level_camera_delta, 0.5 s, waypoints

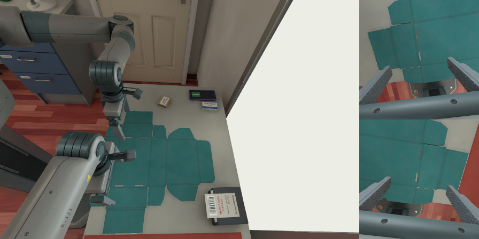R -173 584 135, 1 100 0, 2 0 -100, 128. L -182 583 361, 0 100 0, 2 0 -100, 128. Base. Camera 713, 7 83 56, 100 -8 0

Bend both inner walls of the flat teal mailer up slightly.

R515598503500500500500 L518598506500499499500
